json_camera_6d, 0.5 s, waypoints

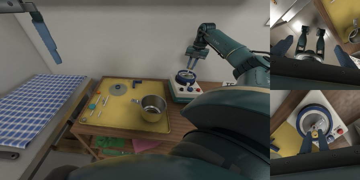R 359 -149 638, 0 74 67, 83 37 -41, 17. L -212 -45 176, 0 74 67, 82 -38 43, 110. Base. Head -35 42. Camera 1310, 0 -74 -67
{"right": {"position": [0.359, -0.149, 0.638], "rotation": [0.551, -0.557, 0.622, 0.835, 0.371, -0.407], "gripper": 0.017}, "left": {"position": [-0.212, -0.045, 0.176], "rotation": [-0.574, -0.548, 0.609, 0.819, -0.384, 0.426], "gripper": 0.110}, "base": [0.000, 0.000, 0.000], "head": [-0.609, 0.733]}

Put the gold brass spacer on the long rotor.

{"right": {"position": [0.358, -0.139, 0.646], "rotation": [0.551, -0.557, 0.622, 0.835, 0.371, -0.407], "gripper": 0.009}, "left": {"position": [-0.212, -0.045, 0.176], "rotation": [-0.574, -0.548, 0.609, 0.819, -0.385, 0.426], "gripper": 0.110}, "base": [0.000, 0.000, 0.000], "head": [-0.609, 0.733]}
